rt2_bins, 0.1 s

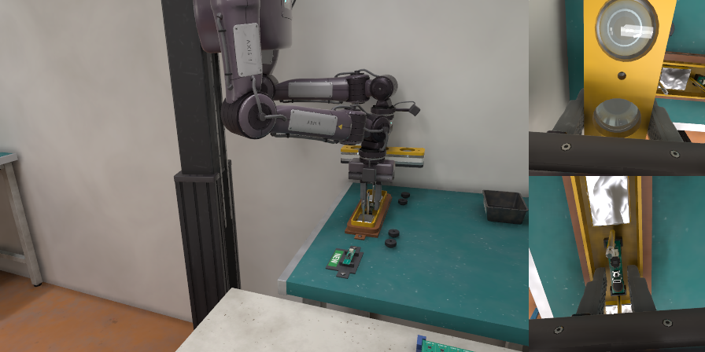R 339 23 33, 0 0 -100, 98 -22 0, 23. L 375 190 114, 0 0 -100, -22 -98 0, 56. Base. Camera 278 -992 446, -21 93 -31, 98 20 -5

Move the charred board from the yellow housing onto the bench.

0 128 128 128 128 128 128 237 128 128 128 128 128 128 149 128 128 128
